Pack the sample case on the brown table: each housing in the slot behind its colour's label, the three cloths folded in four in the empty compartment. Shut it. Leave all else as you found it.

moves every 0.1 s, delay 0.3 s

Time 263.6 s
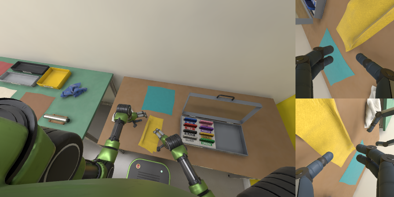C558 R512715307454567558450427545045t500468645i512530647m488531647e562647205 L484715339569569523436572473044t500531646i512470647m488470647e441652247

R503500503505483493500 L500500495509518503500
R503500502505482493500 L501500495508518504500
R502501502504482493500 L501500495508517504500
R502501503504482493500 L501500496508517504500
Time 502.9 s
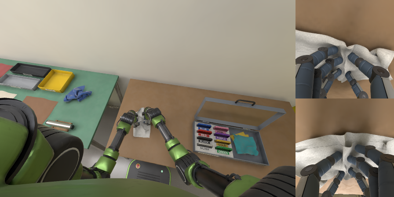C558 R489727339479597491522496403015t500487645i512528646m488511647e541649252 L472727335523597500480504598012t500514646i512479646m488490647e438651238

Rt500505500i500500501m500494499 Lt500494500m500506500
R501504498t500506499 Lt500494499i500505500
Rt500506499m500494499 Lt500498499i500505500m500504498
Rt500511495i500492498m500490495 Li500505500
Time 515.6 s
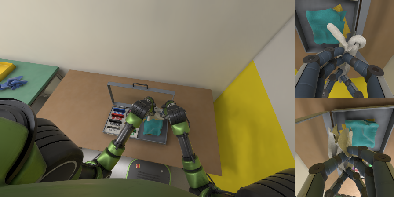C558 R520678334481596522484519403000t500499644i512513643m488509650e552652226 L502678337525596513519482596000t500504644i512491645m488494648e437651245

R500506516508500498500 L499506516509500498500
R500507513508500499500 L499506513509500499500
R499508509508500499500 L499507509508500499500
R499509502 L498509502
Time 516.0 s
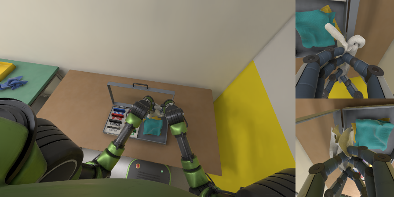C558 R519680340483593531484529406000t500500644i512513643m488509650e552652226 L502680344527594523519472594000t500504644i512491645m488494648e437651244

R498510496 L497510496
R498511491 L497512491t500478487i500515493m500526486
R498512488 L497512488t500477486i500516492m500526485
R498513486 L498512486t500476484i500517491m500527484
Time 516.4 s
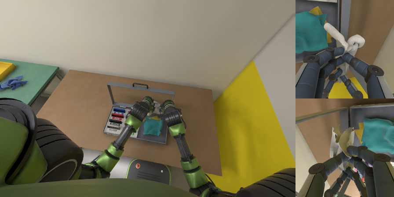C558 R519683343484591539485536408000t500500644i512513643m488509650e553652224 L502683346528591530518464592000t500504644i512491645m488494648e436651242

R498513485 L497513485
R498513485 L497513485
R498513486 L497513486t500476485
R498513486 L497513486
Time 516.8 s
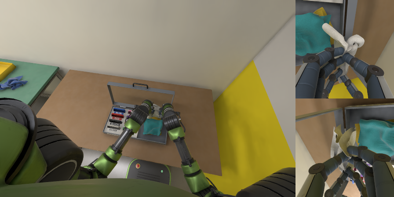C558 R518687340484591539485536408000t500500644i512513643m488509650e554651222 L501687343528591530518464591000t500504643i512491645m488494648e434651239

R498513486 L497513486
R498513485 L497513486
R498513485 L497513486
R498513486 L497513486
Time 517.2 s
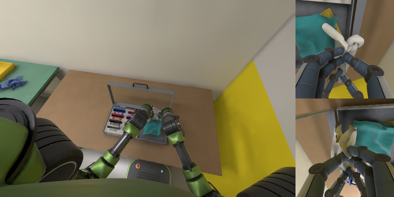C558 R517692335484591539485537408000t500500644i512513643m488509650e557651217 L500693338528591530518464591000t500504643i512491645m488494648e430650235

R498513485 L497513485
R498513486 L497513486
R498513486 L497513486
R497513486 L497513486
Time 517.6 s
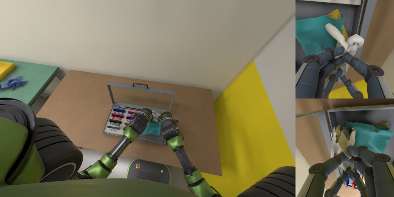C558 R517697330484591539485536408000t500500644i512513643m488509650e559650214 L499697333528591530518464591000t500504643i512491645m488494648e427649232

R498513486 L497513486
R498513486 L497513486
R498513485 L497513486
R498513485 L497513486
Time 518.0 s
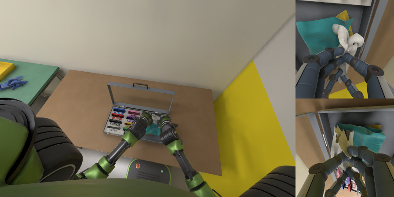C558 R516701326484591539484537408000t500500644i512513643m488509650e560649212 L498701329528591530518464591000t500504643i512491645m488494648e424648231

R498513486 L497513486
R498513486 L497513486
R498513486 L497513486
R498513486 L497513486
